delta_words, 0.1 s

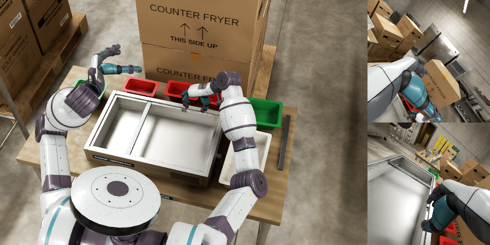R 29 1510 1285, -11 99 7, -93 -12 34, 54, tips 21 21 153, 30 95 155, 5 95 154. L -217 1027 1095, 80 21 56, 58 -8 -81, 119, tips 21 13 152, 30 -130 154, 6 -130 154. Base. Camera 1678, -1 78 62, 100 2 0

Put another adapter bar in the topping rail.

R left 2 up 1 near 1 tipaway 0 open 1t500501500i500500500m500500500 L left 2 up 1 near 1 tipaway 0 B513483494
